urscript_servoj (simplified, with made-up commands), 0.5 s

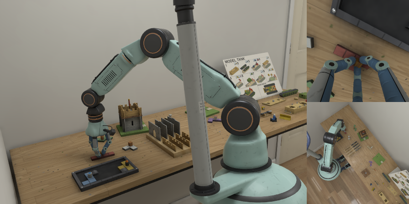R joints -41 38 88 -10 47 -39, 399 374 27, 1 0 -100, 6 100 1, 12, tips 0 -14 147, 12 6 148, -13 6 148. Torso joints 209. Base. Camera -702 658 607, 85 -43 -31, -46 -88 -5
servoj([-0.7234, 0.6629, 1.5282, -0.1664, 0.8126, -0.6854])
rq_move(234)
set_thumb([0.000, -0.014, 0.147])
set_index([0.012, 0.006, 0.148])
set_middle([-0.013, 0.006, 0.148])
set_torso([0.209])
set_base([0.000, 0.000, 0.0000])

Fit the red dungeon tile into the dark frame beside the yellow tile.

servoj([-0.7345, 0.5820, 1.5068, -0.1547, 0.9150, -0.6945])
rq_move(255)
set_thumb([0.000, -0.010, 0.144])
set_index([-0.001, 0.002, 0.141])
set_middle([0.002, 0.002, 0.140])
